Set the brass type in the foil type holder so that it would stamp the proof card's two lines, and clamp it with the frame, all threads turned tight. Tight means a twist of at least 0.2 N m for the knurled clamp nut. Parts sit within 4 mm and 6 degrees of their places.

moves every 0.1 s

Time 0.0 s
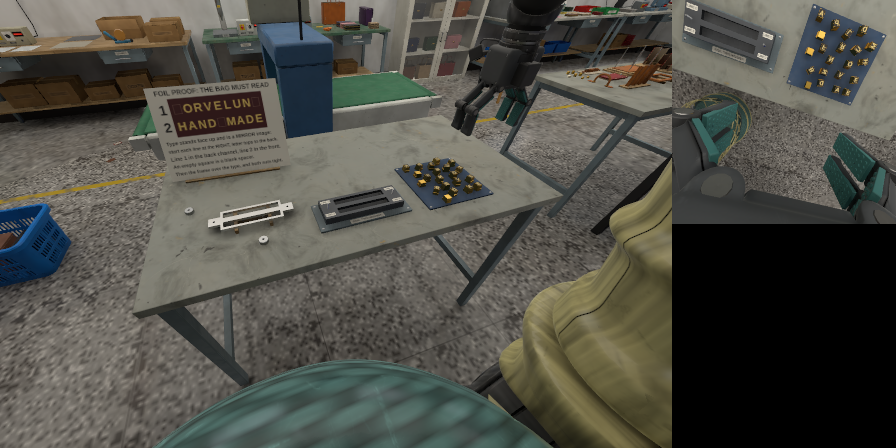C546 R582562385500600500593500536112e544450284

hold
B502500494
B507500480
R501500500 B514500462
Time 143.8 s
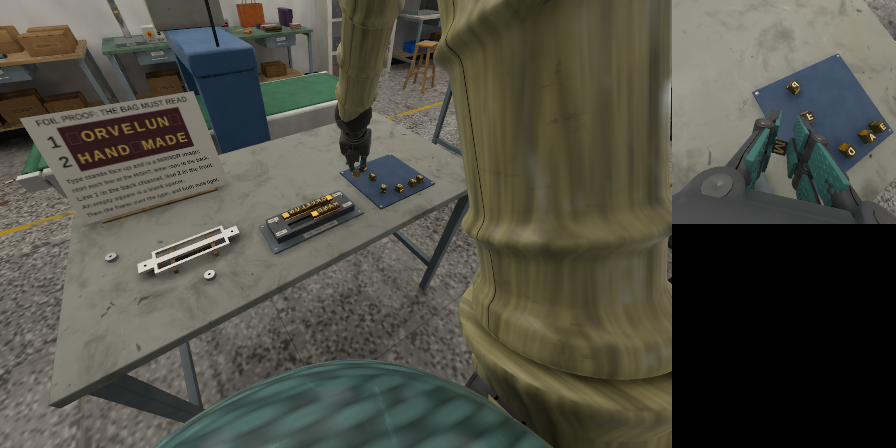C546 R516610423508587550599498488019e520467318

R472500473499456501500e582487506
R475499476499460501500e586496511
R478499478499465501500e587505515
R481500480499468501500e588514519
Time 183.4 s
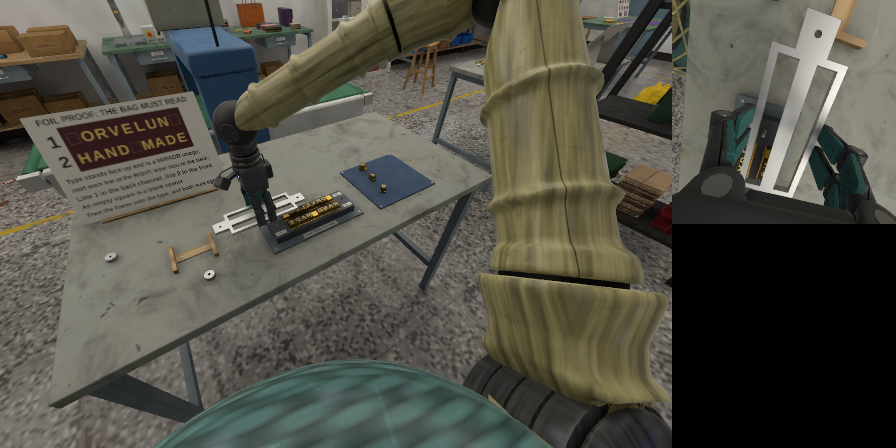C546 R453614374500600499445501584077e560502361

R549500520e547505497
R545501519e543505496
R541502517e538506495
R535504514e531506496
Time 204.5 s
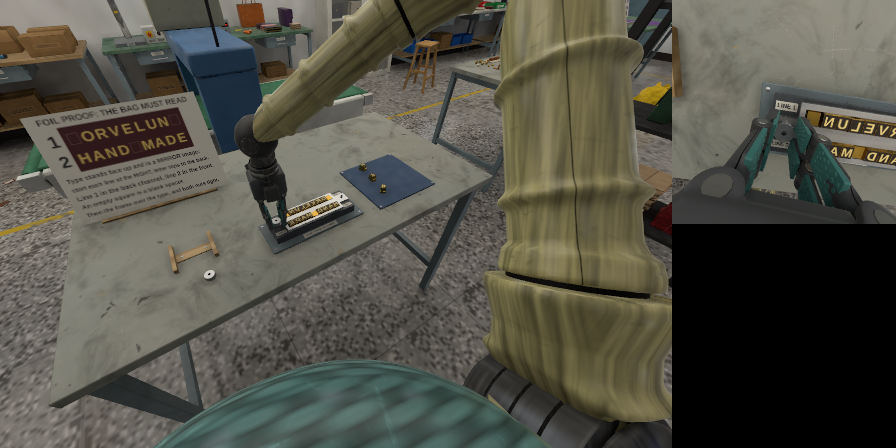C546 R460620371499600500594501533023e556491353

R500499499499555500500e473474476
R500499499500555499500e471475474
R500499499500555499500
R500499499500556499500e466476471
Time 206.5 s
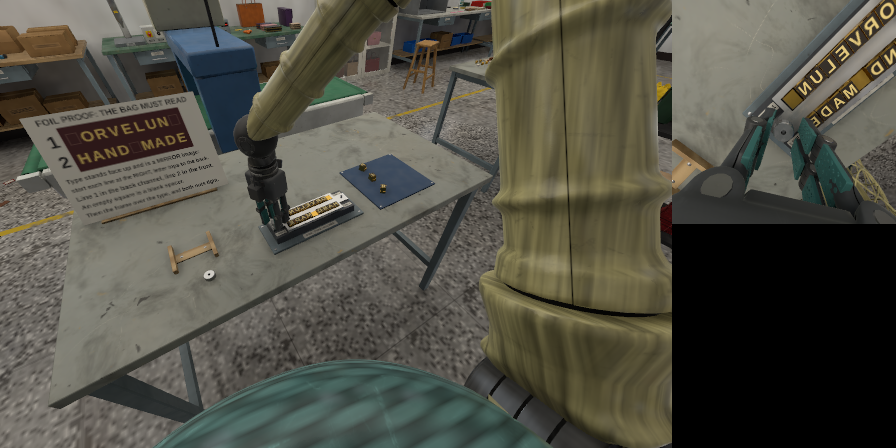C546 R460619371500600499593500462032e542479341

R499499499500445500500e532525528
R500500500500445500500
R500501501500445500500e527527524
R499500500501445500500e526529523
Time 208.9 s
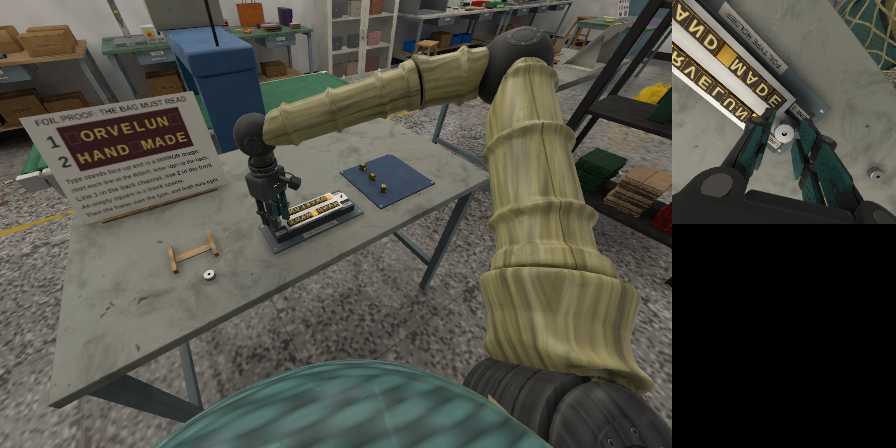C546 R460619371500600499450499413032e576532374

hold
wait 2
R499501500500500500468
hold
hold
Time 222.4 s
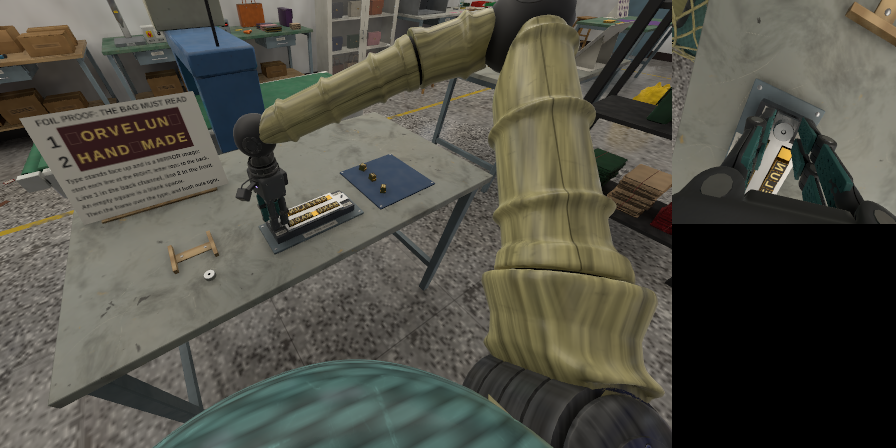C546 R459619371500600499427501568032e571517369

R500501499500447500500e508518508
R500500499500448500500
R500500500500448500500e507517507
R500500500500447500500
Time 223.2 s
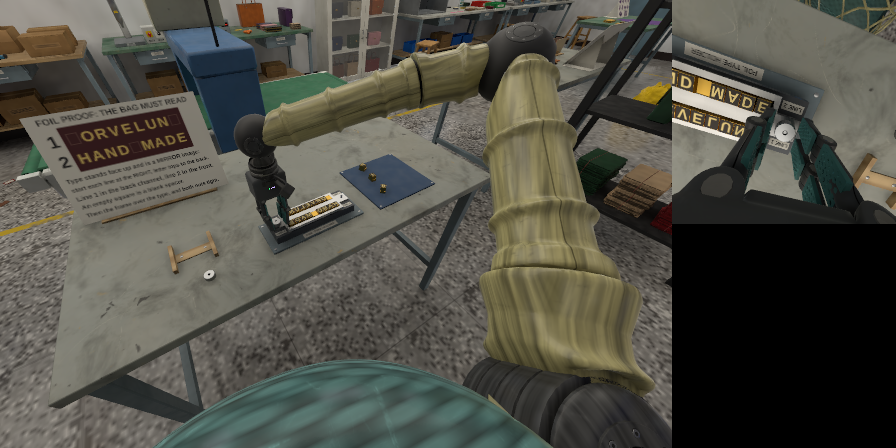C546 R459620371500600499419499441032e576530374

hold
hold
hold
R499500500500500500468
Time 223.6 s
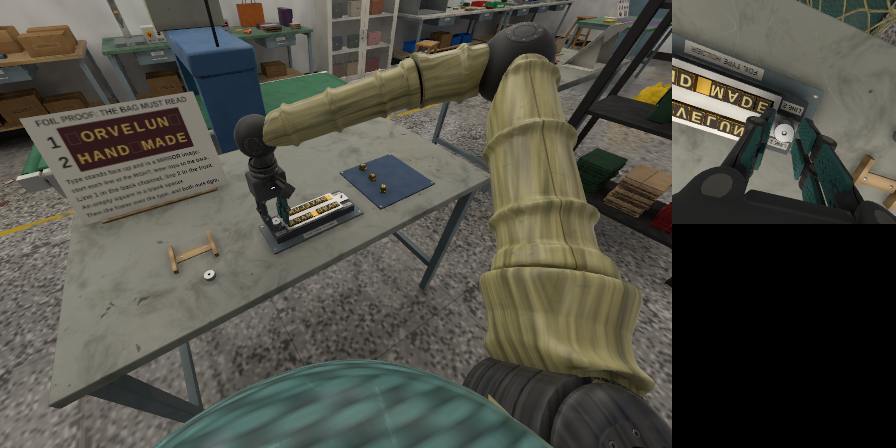C546 R460620371500600499419499441032e576530374

hold
hold
hold
R500500499500504500500
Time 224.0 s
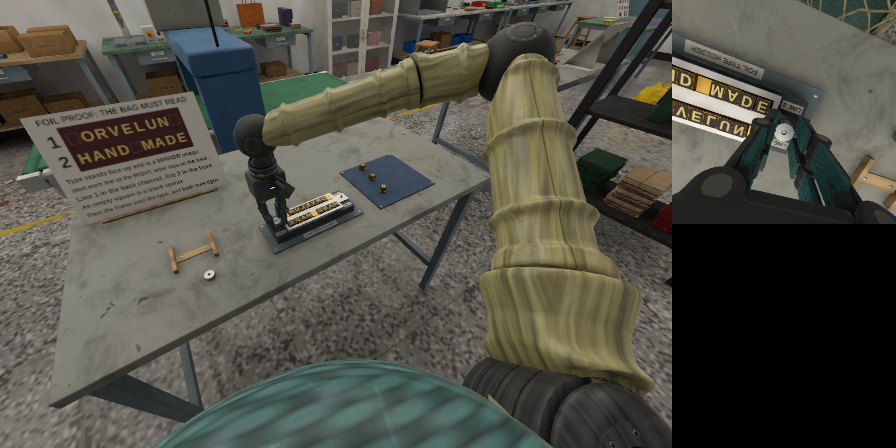C546 R459620371500600499419499441023e576530374

R500500499500522500500e499495498
R500500499500541500500e497489496
R500500499500551500500e496486495
R500500499500553500500e495486495
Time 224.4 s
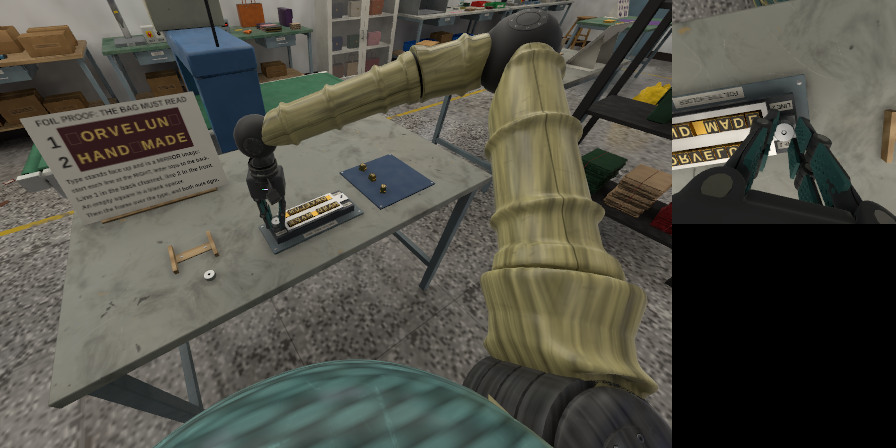C546 R459620371500600499400500498023e575526372

R500500499500553500500
R500500499500553500500e494484494
R500500499499553500500
R500500499499553500500e493484493
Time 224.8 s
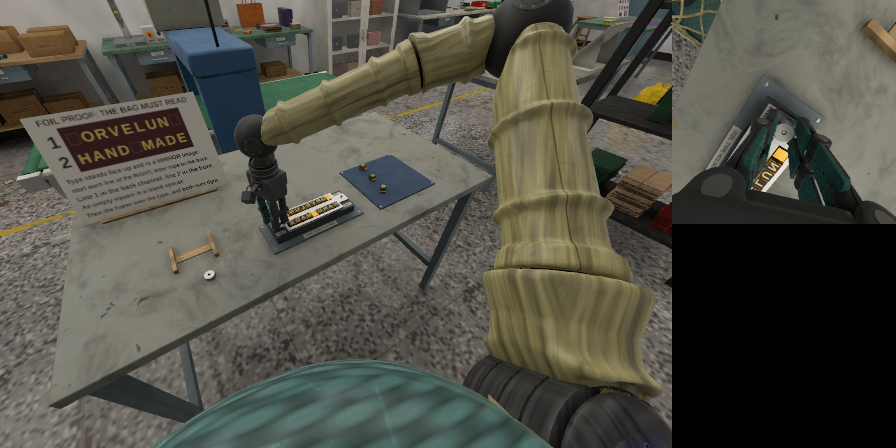C546 R459620371499600499429500570023e572519370

R500500499500553499500
R500500499500553499500e490481491
R500500499499552499500
R500500499499552500500e490481490
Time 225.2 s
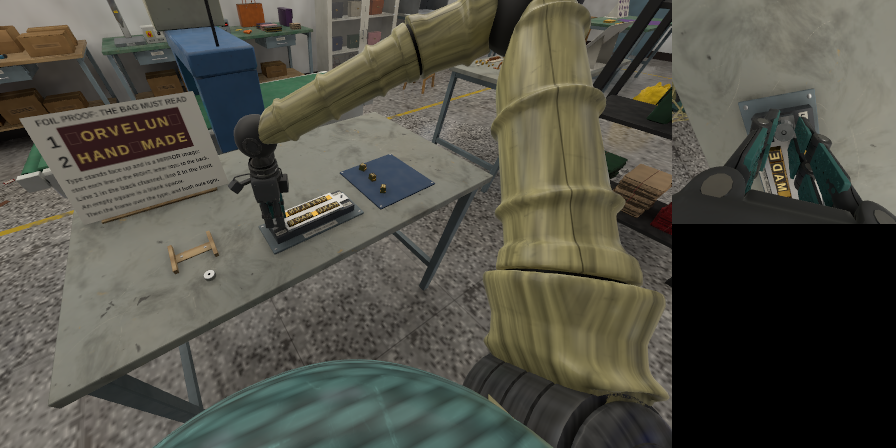C546 R459620371500600499500501600023e569511366

R500500499500553500500
R500500499500554500500e487478488
R500500499500550500500
R500500499499540500500
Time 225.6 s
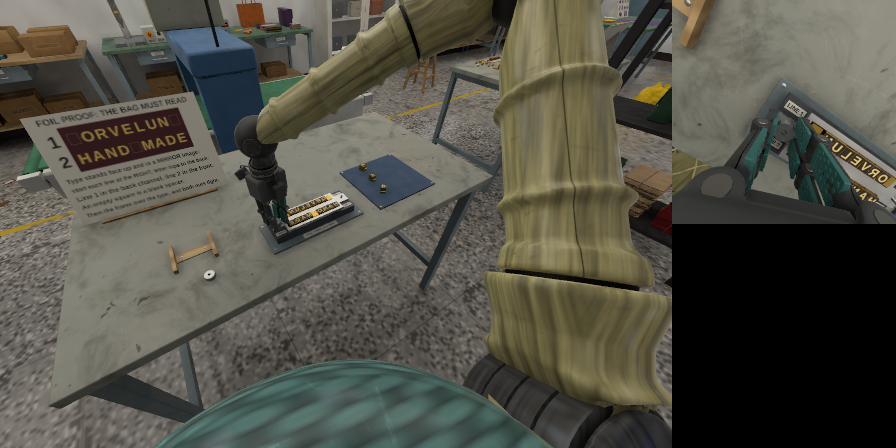C546 R459620371499600500569501573023e563501360

R499500499499531499500e490487491
R499500499500528499500
R500500499500528500500e490488492
R500500499500527500500
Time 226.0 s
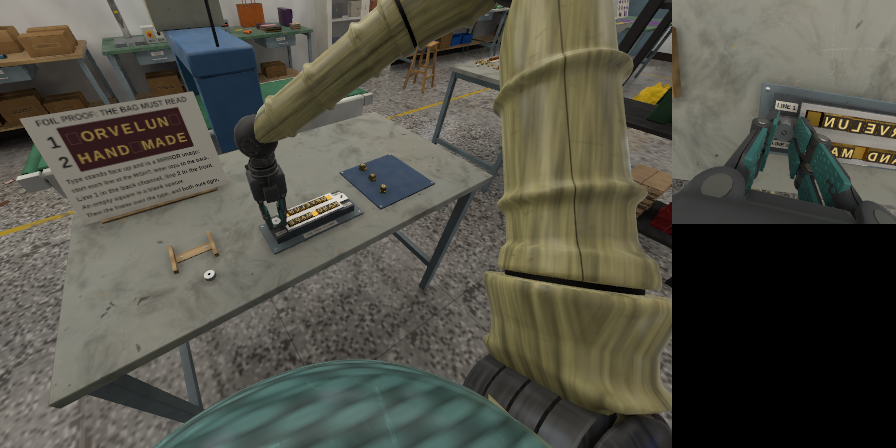C546 R460620371500600500593501538023e559496357

R500500499500527500500
R500500499500528500500e489488490
R499500499500525500500
R499500499499518500500
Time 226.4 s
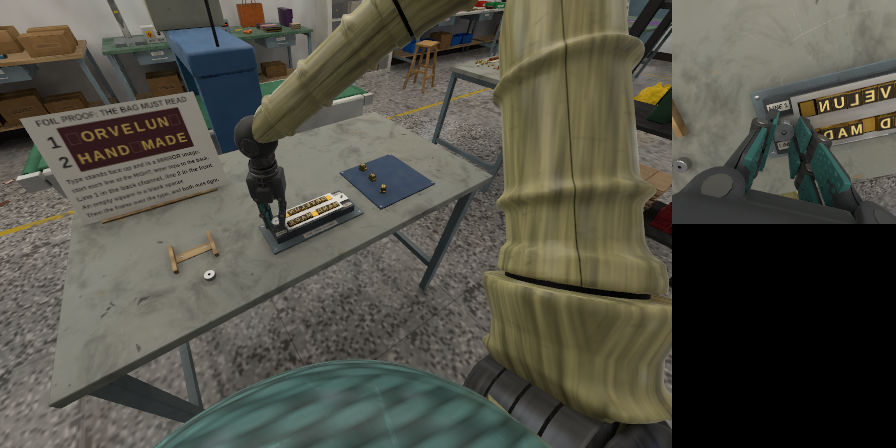C546 R459620371500600500600500502024e554490352

R499500499499513500500
R500500499500510500500
R500500499500509500500
R500499499500509500500
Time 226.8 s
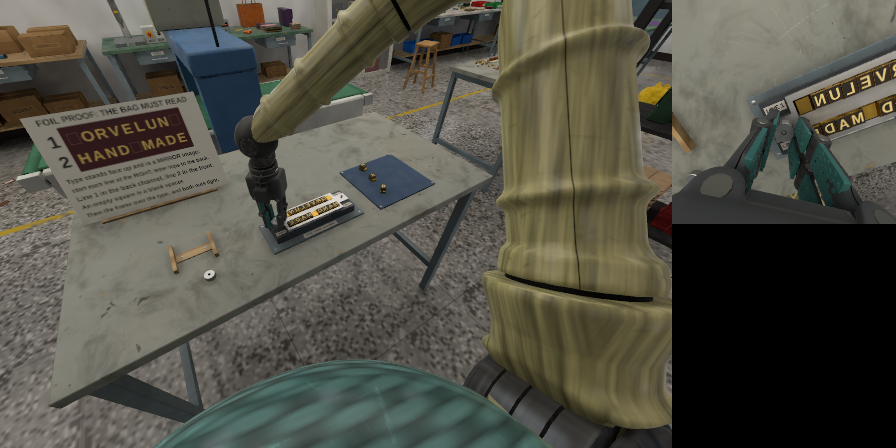C546 R460620371499600499599501487023e552488350

R499499499500513500500e494495495
R499499499500521499500
R499499499500523500500
R499499499500518500500e492493493
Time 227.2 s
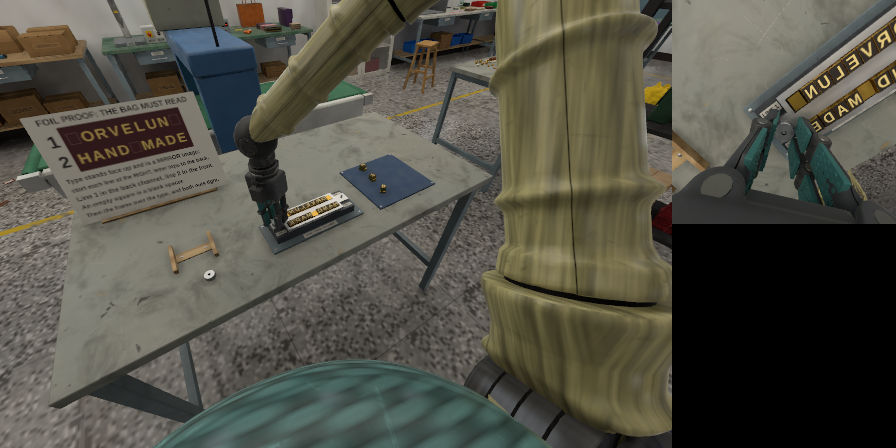C546 R460620371500600500592500461023e548484347

R500500500500497500500
hold
hold
hold
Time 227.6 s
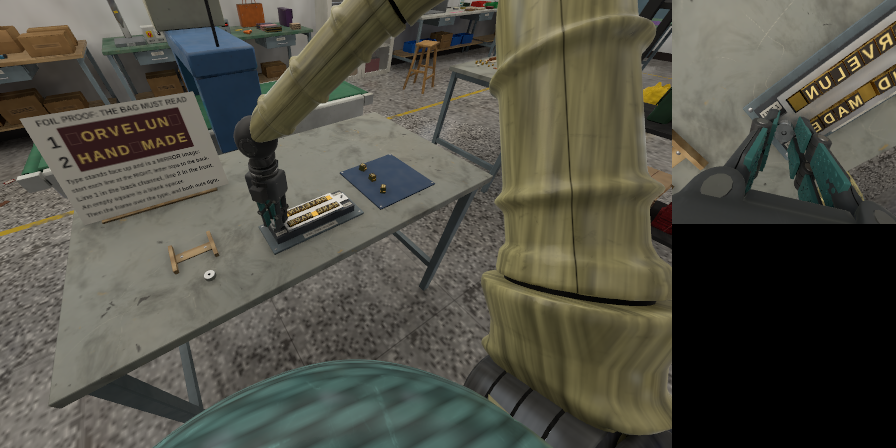C546 R460620371500600500594500466023e549485347

hold
R499500499500499500510
hold
hold
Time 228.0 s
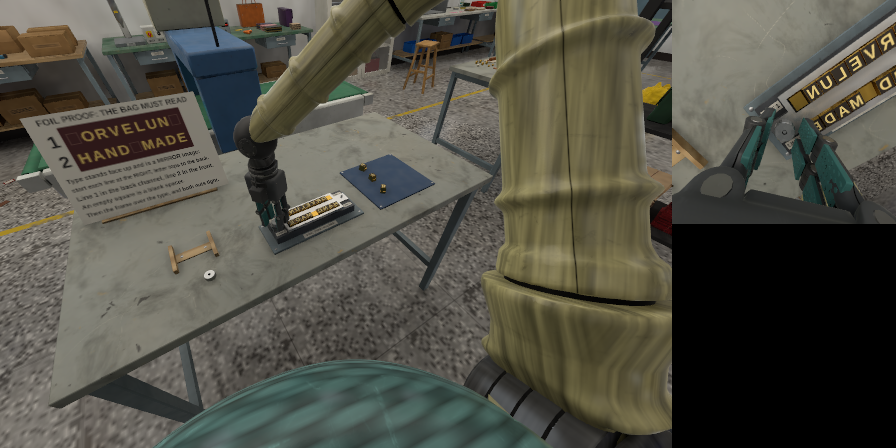C546 R459620371500600500594500467033e549485347

R500499500
hold
hold
R500500500
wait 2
R500496500
R500492499
R498489498500498500500
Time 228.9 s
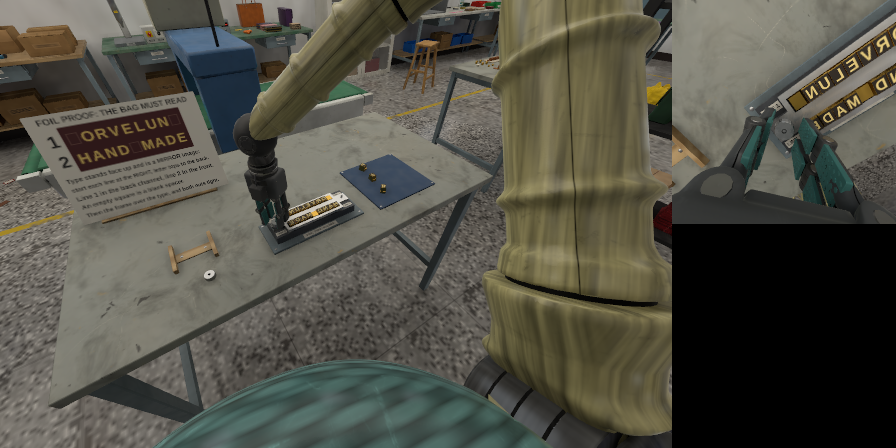C546 R460619371500600500594500467033e550484347

R495489496500493500500
R487490492500483500500
R479491487500473500503e497508508
R473494481500465499500e493513512
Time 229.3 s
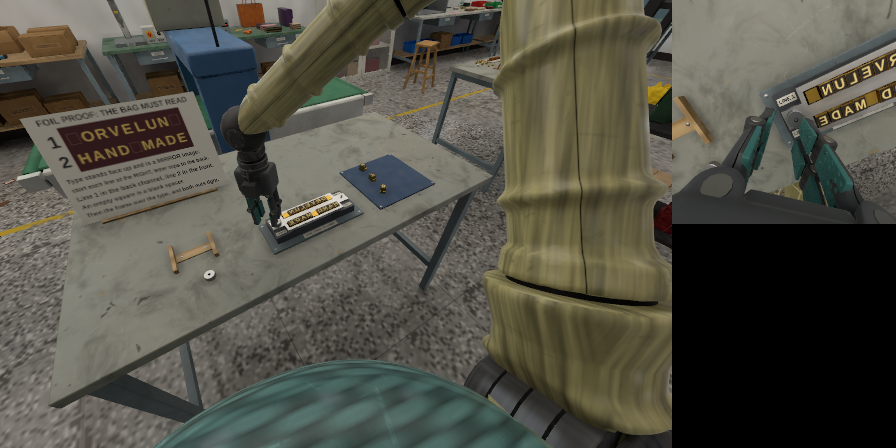C546 R454614368500600499600500491033e550485348

R469498477500460500500e488516515
R466500473500456500500e484518516
R465500470500453500500e480519515
R465500467500451500500e478520514
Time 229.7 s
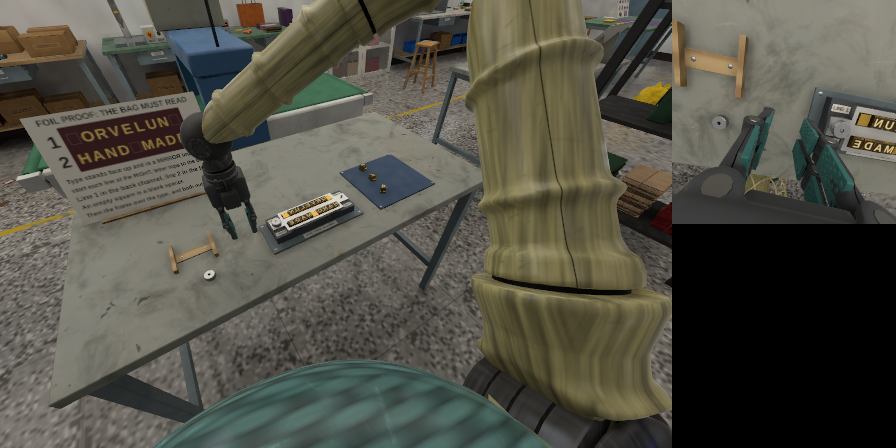C546 R440613356501600500585500553036e543493354

R466501466500452500500e477520513
R470507467500455500500e475521513
R473513469500458500500e474521512
R477517473499463501500e476521511
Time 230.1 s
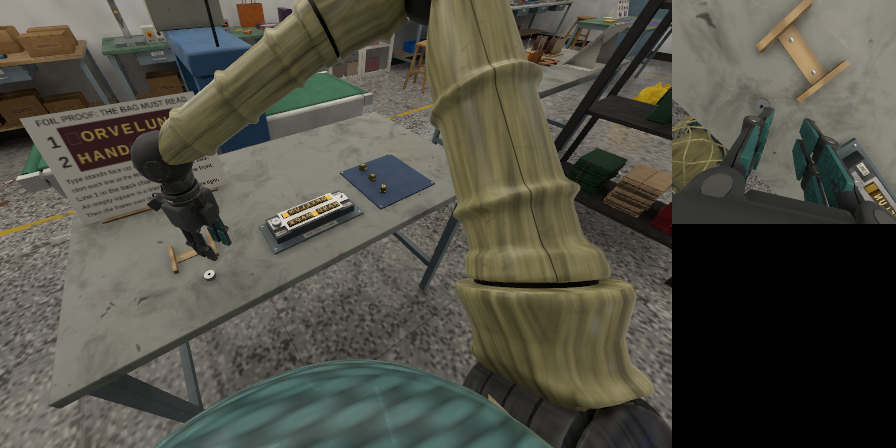C546 R427616342501600500531499595036e531501359

R482519477499470501500e478519509
R490518485500482501500e484515506
R496516493500492500500
R499510498500497500500
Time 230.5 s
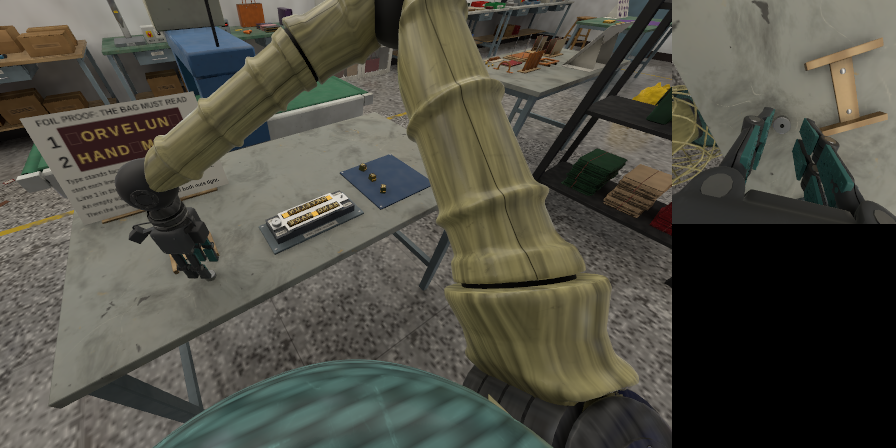C546 R422624335501600500501500600036e524508362

hold
hold
hold
R502503499
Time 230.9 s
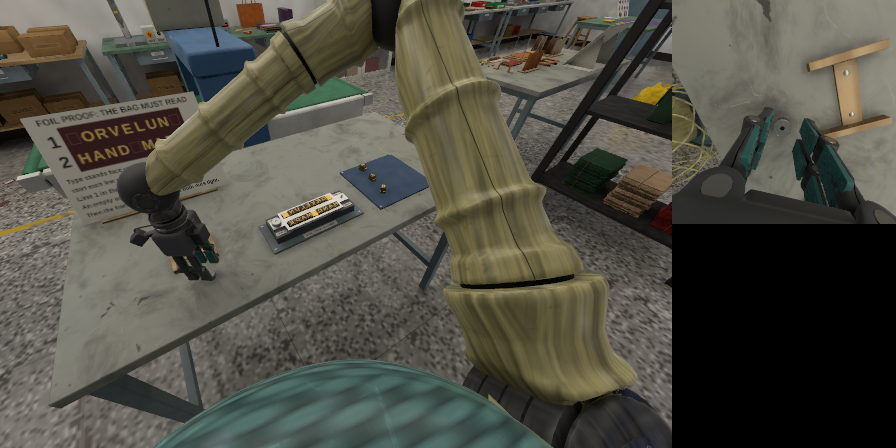C546 R422625335500600500500500600036e523508362

R504507498
R503510498
R501511499
R500509499
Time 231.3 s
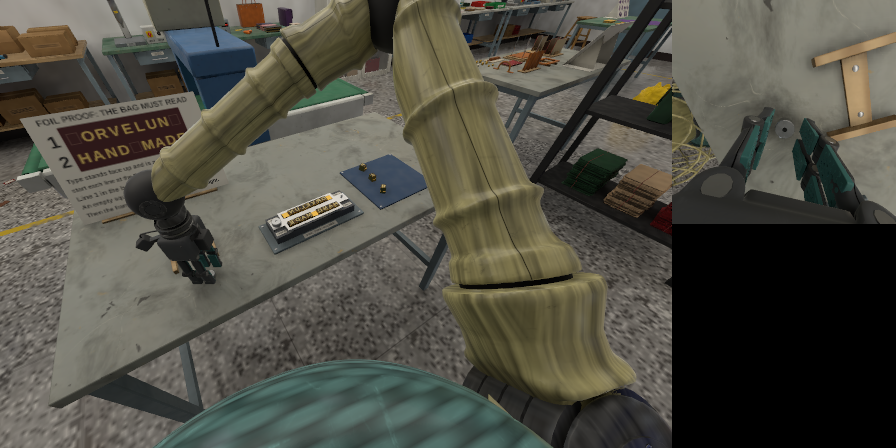C546 R423629335500600500501500600036e522509362

R500506500
R500503500
hold
hold
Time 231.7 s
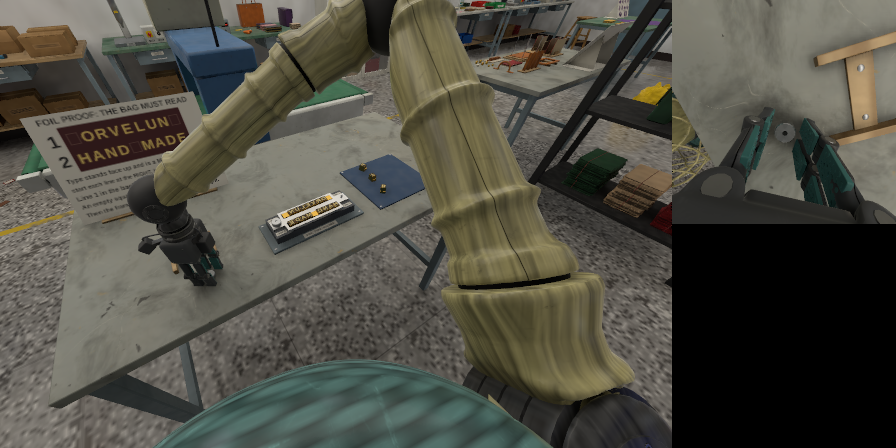C546 R423630335500600500500500600036e522510362

R500500500500500500464
hold
hold
hold
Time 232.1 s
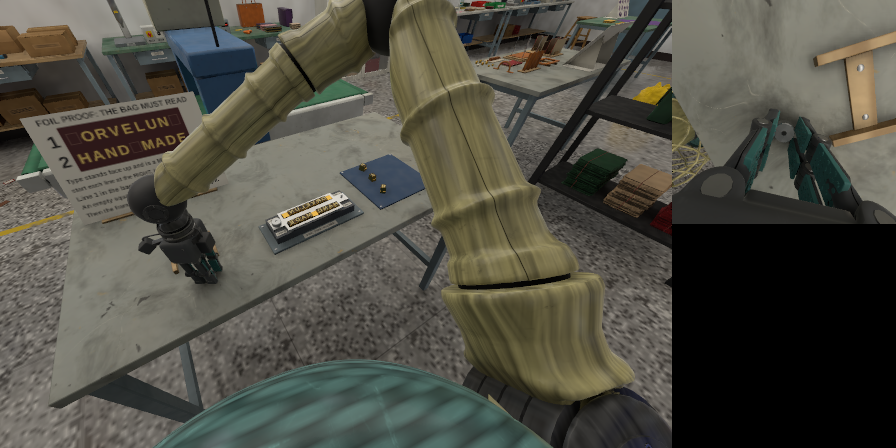C546 R423630335500600500500500600023e522510362

hold
hold
R500489500e506499501
R501478500
R503470502500497500500
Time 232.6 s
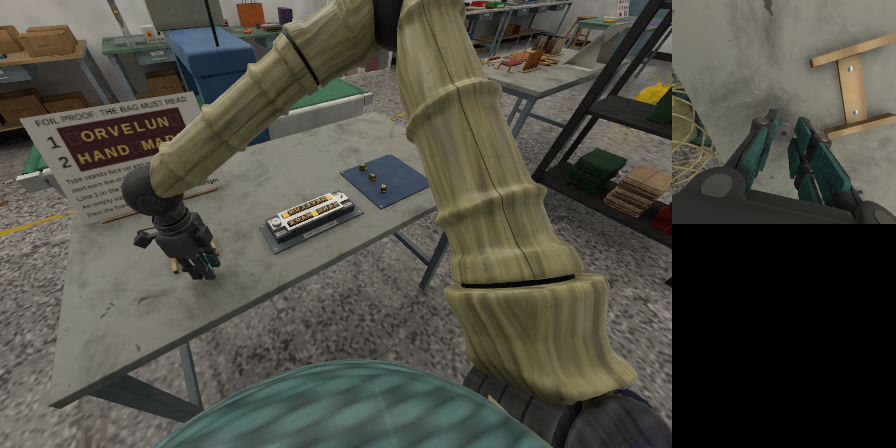C546 R423624335500600500500500600023e524508362

R508468505500493500500
R518469514500484500500e535498505
R530474523500474500500e547508512
R540484531499466499500e556516516
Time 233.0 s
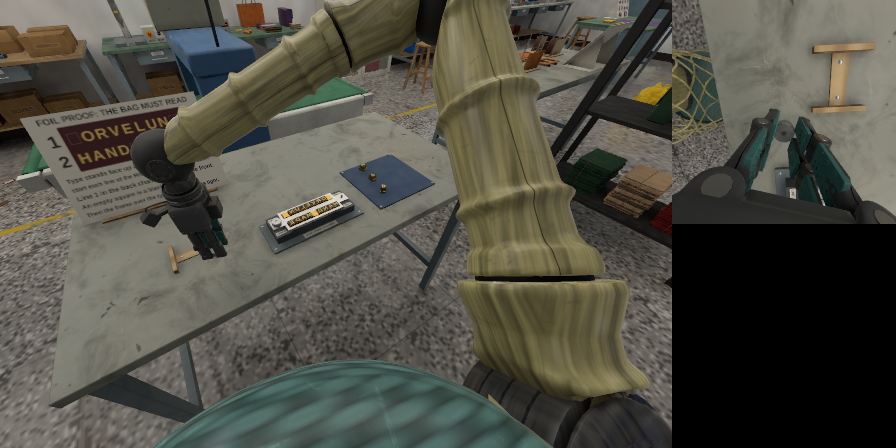C546 R433612342499600500470500596023e539507364

R547494535500461499500e560522516
R550500537500458499500e563526513
R552500539500458499500e564526509
R553500539500459499500e562526504
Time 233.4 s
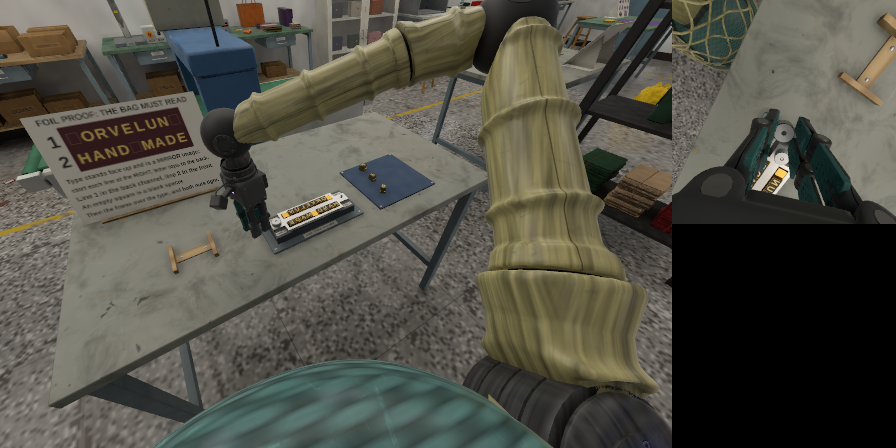C546 R455611359500600499420500560023e566518370

R552500539501460499500e560525500
R551501538501460499500e557525497
R551501539500461499500e554524494
R551500541500461499500e551524491
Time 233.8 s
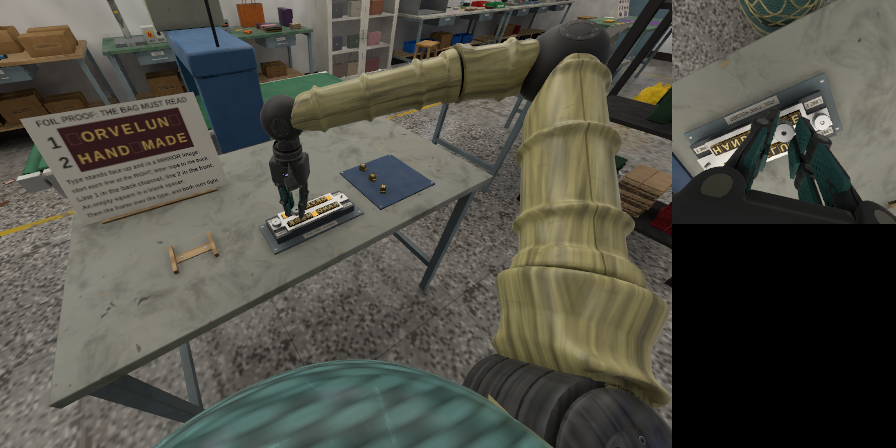C546 R477611376500600499400500505023e592529369

R550501542500462499500e548523489
R549502542501463500500e542523488
R546504541501464500500e537521488
R541505538501468499500e530517489
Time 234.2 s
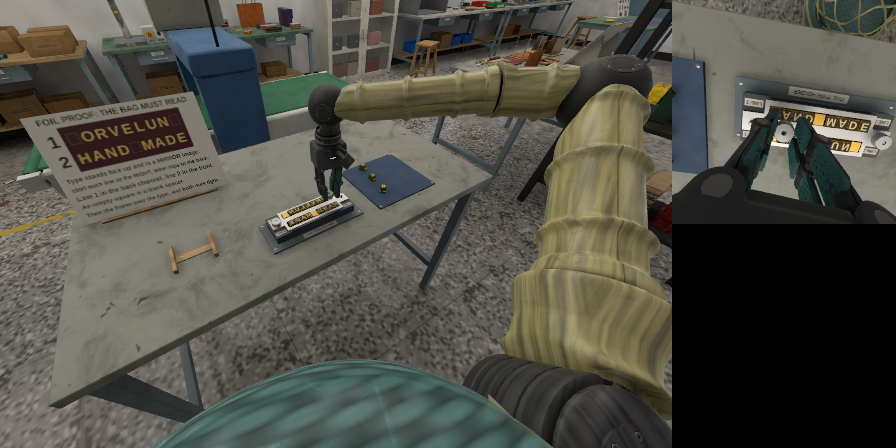C546 R497612394499600499412499452023e611539363

R531507529501475499500e521513492
R517507517500486499500
R507505507500494499500
R501502502
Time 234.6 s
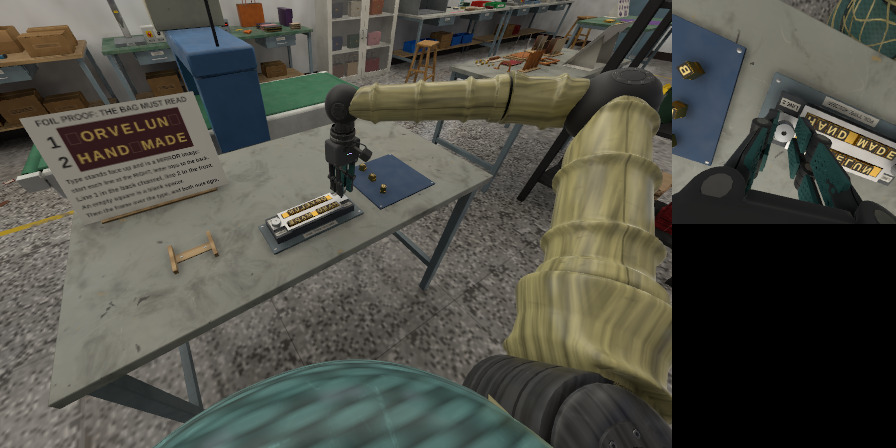C546 R505615400500600499423499436023e617543361

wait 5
R499499499
hold
hold
hold
R499501500
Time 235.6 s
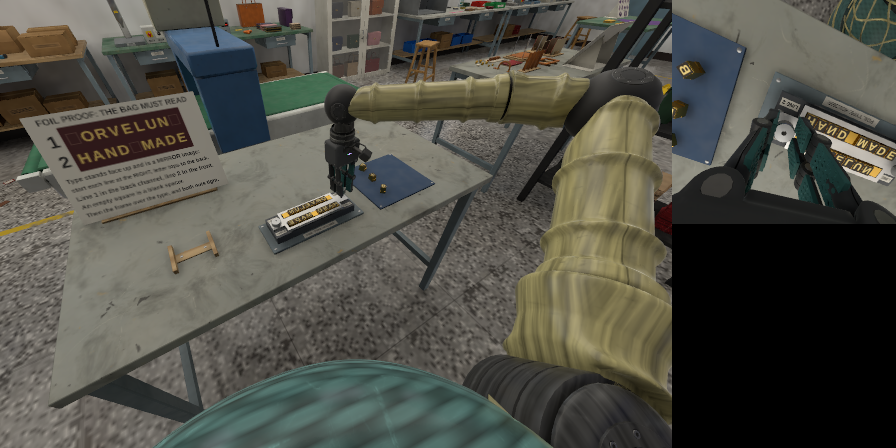C546 R504615400500600499423500436023e617543361

R500503501
R500505501
R500504500
R500503499
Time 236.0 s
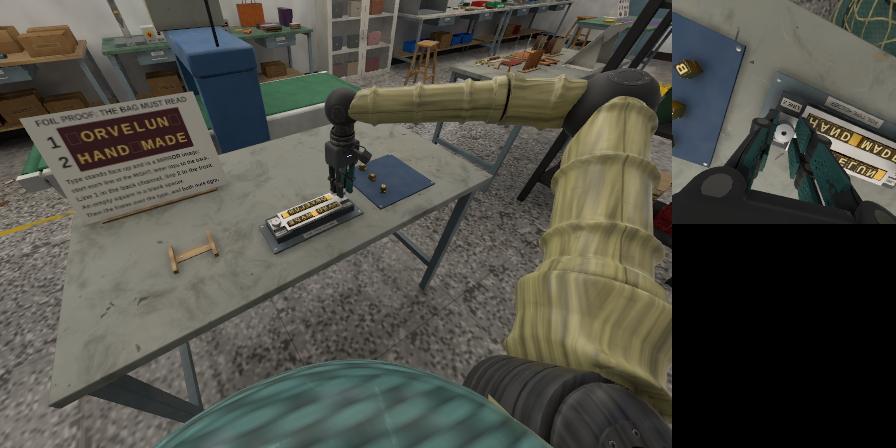C546 R504617401500600499423500436023e617543362

R499503499
R499503500
R499502500
R500502500
